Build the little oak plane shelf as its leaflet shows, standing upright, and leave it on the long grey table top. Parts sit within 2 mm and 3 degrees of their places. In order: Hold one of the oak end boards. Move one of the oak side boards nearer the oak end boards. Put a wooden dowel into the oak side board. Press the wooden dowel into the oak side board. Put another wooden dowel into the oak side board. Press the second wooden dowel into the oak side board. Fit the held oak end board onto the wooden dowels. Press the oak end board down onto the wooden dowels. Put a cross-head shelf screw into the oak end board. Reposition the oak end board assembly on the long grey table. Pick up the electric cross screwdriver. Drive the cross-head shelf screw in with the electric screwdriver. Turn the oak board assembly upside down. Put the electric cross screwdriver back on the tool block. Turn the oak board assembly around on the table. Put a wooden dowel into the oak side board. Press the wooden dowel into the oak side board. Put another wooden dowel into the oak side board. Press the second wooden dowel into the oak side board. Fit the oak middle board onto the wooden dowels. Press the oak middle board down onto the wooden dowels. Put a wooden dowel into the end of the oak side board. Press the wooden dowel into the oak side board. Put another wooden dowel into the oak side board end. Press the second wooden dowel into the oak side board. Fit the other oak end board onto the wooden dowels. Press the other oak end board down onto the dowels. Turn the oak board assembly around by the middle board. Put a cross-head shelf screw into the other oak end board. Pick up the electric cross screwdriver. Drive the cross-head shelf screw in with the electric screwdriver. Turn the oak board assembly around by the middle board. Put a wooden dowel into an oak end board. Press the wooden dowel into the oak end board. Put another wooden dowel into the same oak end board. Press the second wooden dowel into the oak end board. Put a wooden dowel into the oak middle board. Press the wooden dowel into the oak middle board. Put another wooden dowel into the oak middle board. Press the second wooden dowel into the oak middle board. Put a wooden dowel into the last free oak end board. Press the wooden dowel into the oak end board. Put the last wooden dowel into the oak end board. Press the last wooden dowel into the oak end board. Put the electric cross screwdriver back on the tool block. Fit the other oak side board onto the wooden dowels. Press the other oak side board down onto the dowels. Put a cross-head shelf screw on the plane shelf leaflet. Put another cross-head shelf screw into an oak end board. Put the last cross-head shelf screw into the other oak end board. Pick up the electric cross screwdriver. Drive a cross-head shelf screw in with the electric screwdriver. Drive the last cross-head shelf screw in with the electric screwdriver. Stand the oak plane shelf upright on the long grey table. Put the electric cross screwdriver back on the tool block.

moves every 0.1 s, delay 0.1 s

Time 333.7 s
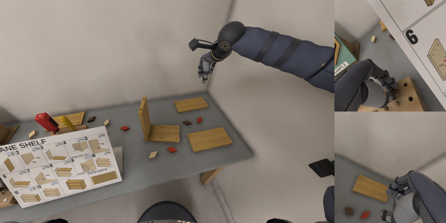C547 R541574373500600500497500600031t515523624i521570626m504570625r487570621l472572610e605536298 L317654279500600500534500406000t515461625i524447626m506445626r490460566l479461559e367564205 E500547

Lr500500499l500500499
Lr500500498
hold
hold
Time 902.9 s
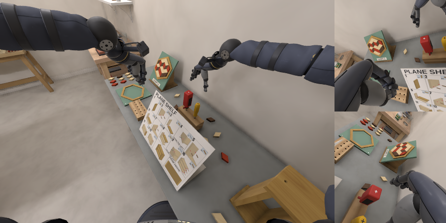C547 R541589382500600500454500589096t515488623i521602626m504606625r488607622l472604602e602531299 L472570357500600500466500406000t515456624i524448625m506448625r490460563l479460557e399507287 E500547

R484520516500494500500t500512502i500491500m500488500r500488500l500492504
R481524519500493500500t500510501m500488500r500488500l500492504e478516518 L500501501
R484521517500494500500t500506500i500494498m500495500r500495500l500493503e479512515
R490512510i500500499m500495500r500495500l500496502e488509508
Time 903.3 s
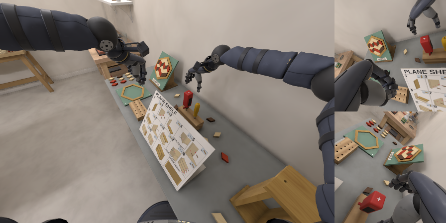C547 R534597388500600500447500585078t515500624i521592626m504594625r488595622l472596606e596536304 L472570357500600500466500406000t515456624i524448625m506448625r490460563l479460557e399507287 E500547

R497503502t500506500i501500500m500497500r500497500
Rt500501500i500499500
Ri500499500
hold
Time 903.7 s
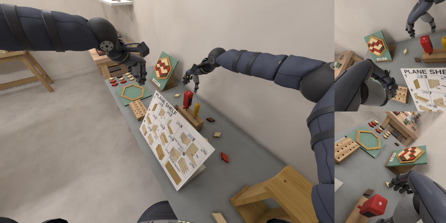C547 R533599390500600500446500584072t515504624i521591625m504591625r488592622l472593608e593538307 L472570358500600500466500406000t515456624i524448625m506448625r490460563l479460557e399508288 E500547

hold
R500500501
R500500501
hold
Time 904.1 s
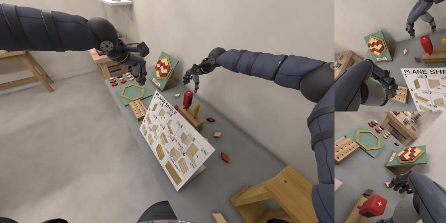C547 R533599390500600500446500584073t515503624i521591625m504591625r488592622l472593608e593538306 L472571357500600500466500406000t515456624i524448625m506448625r490460563l479460557e399507287 E500547

hold
hold
R499512500500500499500
R498525500500499498500
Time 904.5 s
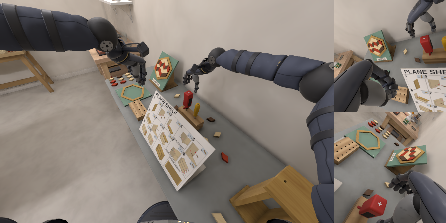C547 R533600390500600500446500584073t515503624i521591625m504591625r488592622l472593608e592538306 L472570357500600500466500406000t515456624i524448625m506448625r490460563l479460557e399507287 E500547

R498530500
R499529500500500499500
R500529499e496510503
R500529499e495511504
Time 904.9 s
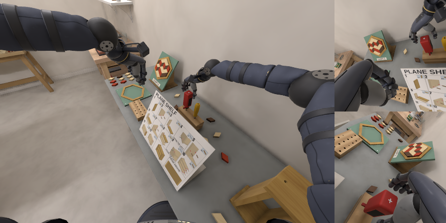C547 R532613390502600499445502584073t515503624i521591625m504591625r488592622l472593608e591544308 L472571357500600500466500406000t515456624i524448625m506448625r490460563l479460557e399507287 E500547

R500527500e497514502
R500524500e497513502
R500514500e498506501
hold
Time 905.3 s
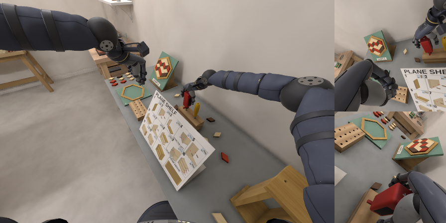C547 R532624390502600499445502584073t515503624i521591625m504591625r488592622l472593608e589549309 L472570357500600500466500406000t515456624i524448625m506448625r490460563l479460557e399507287 E500547

hold
hold
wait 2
R500500500t500506500i500495500m500495500r500495500l500496501
hold
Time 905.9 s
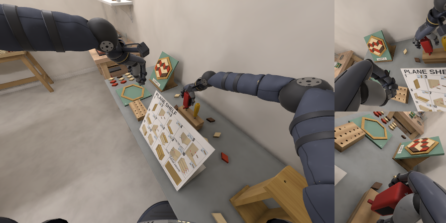C547 R532624390502600500445501584073t515503624i521591625m504591625r488592622l472593608e589550309 L472571357500600500466500406000t515456624i524448625m506448625r490460563l479460557e399508287 E500547

Rt500506500i500495500m500495500r500495500l500495501
Rt500505500i500495500m500495500r500495500l500494500
Rt500505500i500495500m500495500r500495500l500494500
Rt500504500i500495500m500495500r500495500l500495500
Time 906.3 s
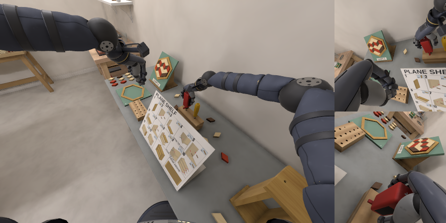C547 R532624390502600500445501584060t515510624i521585625m504585625r488585622l472586609e589550309 L472571357500600500466500406000t515456624i524448625m506448625r490460563l479460557e399508288 E500547

Rt500504500i500495500m500495500r500495500l500495500
Rt500504500i500495500m500495500r500495500l500495500
Rt500504500i500495500m500495500r500495500l500495500
Rt500504500i500495500m500495500r500495500l500495500
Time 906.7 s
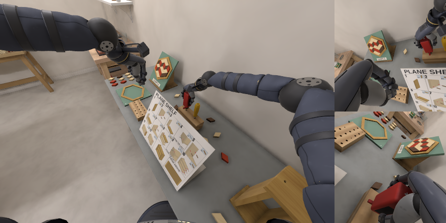C547 R532624390502600500445501584048t515515624i521578625m504578625r488579622l472579609e589550309 L472571357500600500466500406000t515456624i524448625m506448625r490460563l479460557e399508287 E500547

Rt500504500i500495500m500495500r500495500l500495500
Rt500504500i500495500m500495500r500495500l500495500
Rt500499500i500499500m499500500r500494500
Rt501523494i500489497m500495498
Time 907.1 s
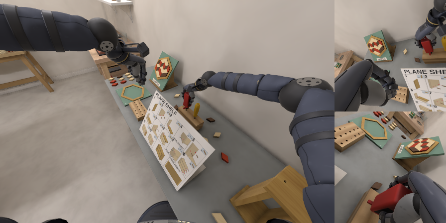C547 R532624390502600500445501584040t515518624i521573626m504573625r488572622l472572609e589550309 L472571357500600500466500406000t515456624i524448625m506448625r490460563l479460557e399508287 E500547

Rt504545482i499477493m500489496
Rt507557469i499468488m501483494r500491497
Rt507554470r500490497
Rt507555469i499465486m501480493l500497500
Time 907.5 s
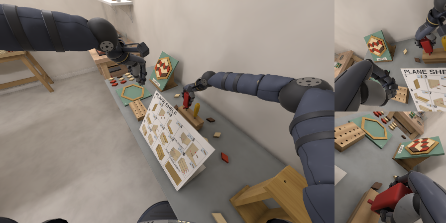C547 R532625390502600500445501584035t516523624i520573625m504573625r487569622l472571609e589550309 L472571357500600500466500406000t515456624i524448625m506448625r490460563l479460557e399508287 E500547

Ri499464486
Rm500478492r501497500
Rt509555468r500503502
hold
